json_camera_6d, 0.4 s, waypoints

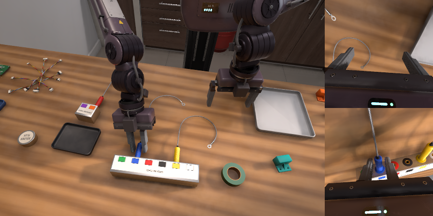R -70 119 584, 9 93 37, 97 -1 -22, 26. L 207 -17 608, 0 60 80, 100 2 -1, 110. Camera 562, 0 -60 -80
{"right": {"position": [-0.070, 0.119, 0.584], "rotation": [0.204, -0.378, 0.903, 0.975, -0.009, -0.224], "gripper": 0.026}, "left": {"position": [0.207, -0.017, 0.608], "rotation": [0.023, -0.797, 0.603, 1.000, 0.020, -0.012], "gripper": 0.110}}

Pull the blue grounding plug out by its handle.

{"right": {"position": [-0.071, 0.121, 0.584], "rotation": [0.205, -0.377, 0.903, 0.974, -0.009, -0.225], "gripper": 0.000}, "left": {"position": [0.207, -0.017, 0.608], "rotation": [0.023, -0.797, 0.604, 1.000, 0.020, -0.011], "gripper": 0.110}}
